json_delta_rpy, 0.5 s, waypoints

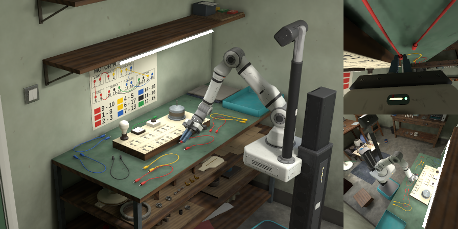R 514 291 43, 4 76 -65, -100 5 0, 12. Base. Camera -1267 2177 1337, 65 -65 -40, -71 -71 1

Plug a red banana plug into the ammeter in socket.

{"arm": {"position": {"x": 31.5, "y": 34.3, "z": 58.3}, "rotation": {"roll": -9.7, "pitch": -3.2, "yaw": 21.4}, "grip": 0.00}}
